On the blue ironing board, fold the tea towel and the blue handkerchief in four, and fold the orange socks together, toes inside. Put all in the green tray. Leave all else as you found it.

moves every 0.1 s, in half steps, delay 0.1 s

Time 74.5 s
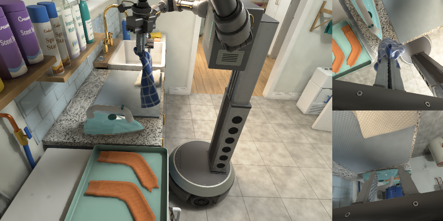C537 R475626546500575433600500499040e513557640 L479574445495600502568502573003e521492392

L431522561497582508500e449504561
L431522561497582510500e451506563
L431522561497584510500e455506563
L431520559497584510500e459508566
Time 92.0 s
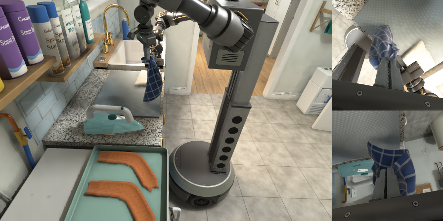C537 R491636505496562421600501496002e503582620 L485599487504599514443490582003e491511419

R523418543534498498500 L536500466492454497500
R523420543534498498500 L536500466492454497500
R525418543534498498500 L536500466492454497500e514486485
R523418543534498498500 L536500466492454497500e515482490
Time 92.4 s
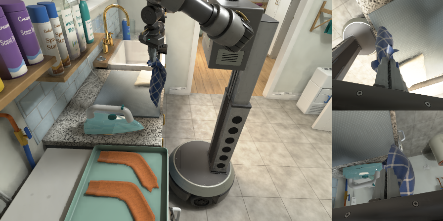C537 R496619514497578437600501497002e497557618 L492599480502599510420495559003e493510415

R523420543534498498500 L536500466492454497500
R523422543532498498500 L536500468494456499500
R520436534528498497500 L529502473496464500500
R514456524520498498500 L520500482496474500500
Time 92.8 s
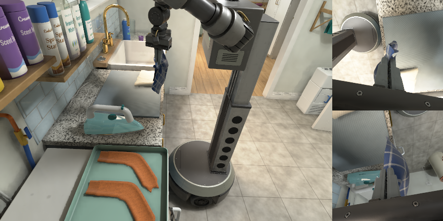C537 R500603522498590456600501498002e498531614 L499599473500600506405498532003e495507412

R507476513 L509500491498486500500
R501492506504500498500
hold
R500500500
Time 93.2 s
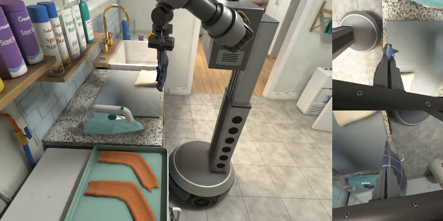C537 R501599525499593463600500499002e499522611 L501599471499600505403498523003e496506411

hold
hold
hold
L502500498
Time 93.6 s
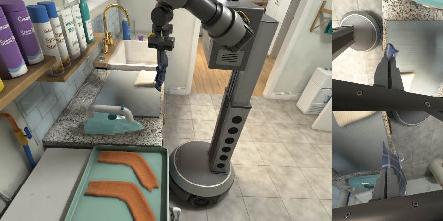C537 R502599524499593463600500499002e499522611 L501599471500600505403498524003e496506411

R500500500
hold
hold
hold
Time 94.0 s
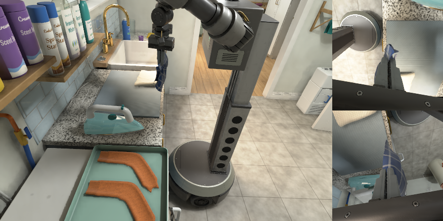C537 R501599524499593463600500499002e499522611 L501599471500600505403498524003e496506411

hold
hold
hold
hold
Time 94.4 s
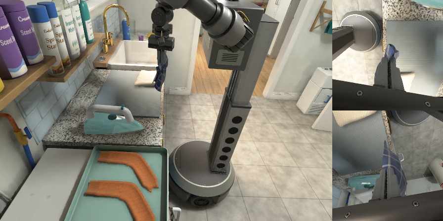C537 R502599524499593463600500499002e499522611 L501599471500600505403498524003e496506411

hold
hold
hold
hold
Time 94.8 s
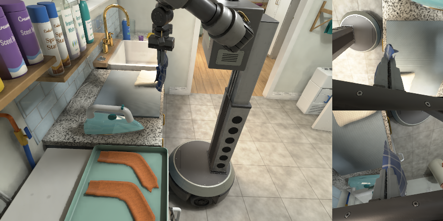C537 R502599524499593463600500499002e499522611 L501599471500600505403498524003e496506411

hold
hold
hold
hold
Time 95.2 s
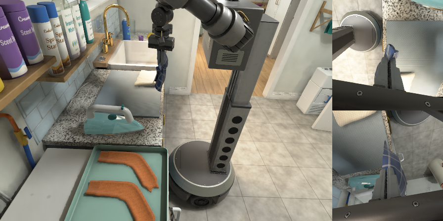C537 R502599524499593463600500499002e499522611 L501599471500600505403498524003e496506411

hold
hold
R502498498502498500500 L500506500498472498500
L500514500496444498500
R500498498504500500500 L500520500494426497500
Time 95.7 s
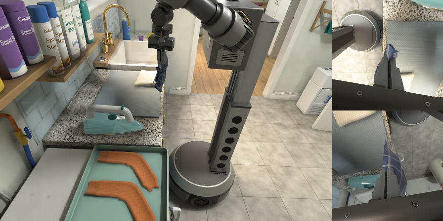C537 R502599524499593463600500499002e499522610 L501600471500600505402499518003e496506411

L500522500494422497500e489502523
R500498500504500498500 L500520502496426498500e492502519
L500516500496438500500e492504515
L500510500498462500500e495504510
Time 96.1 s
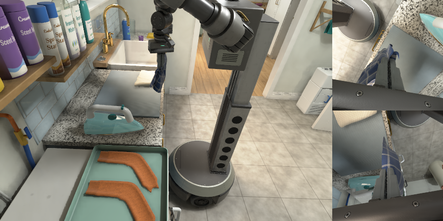C537 R502599524500594465600500499002e499521609 L501604471500600501406500466003e494507415

hold
hold
hold
hold
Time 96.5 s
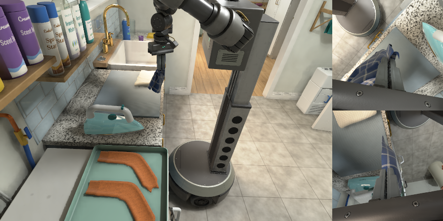C537 R502599524500594466600500499002e499520608 L501605471500600500413500451003e493508417

hold
R500500502 L500500500500498500500
hold
hold
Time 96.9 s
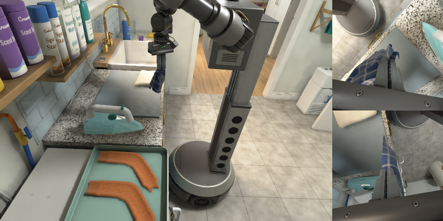C537 R502599524500594466600500499002e499520608 L501605471500600500413500451003e493508417

hold
hold
hold
hold
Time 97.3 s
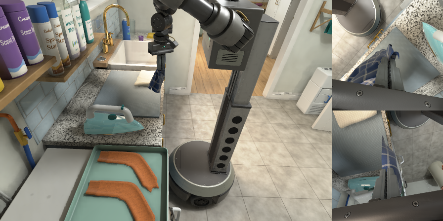C537 R502599524500594466600500499002e499520608 L501605471500600500413500451003e493508417

hold
hold
hold
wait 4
R487490495508500501500e501474476 L487510513510510499500
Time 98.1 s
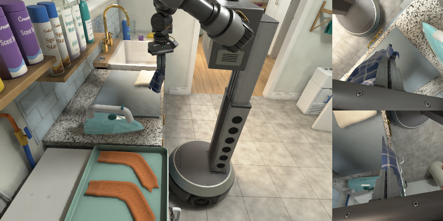C537 R502599524500594466600500499002e499520608 L501605471500600500413500451003e493508417

R471480491516500500500 L473522527522520500500
R456472483524500501500 L460532536534528502500
R450470478528500501500 L451538541542532505500
R448466478530500501500 L447540546545534509500
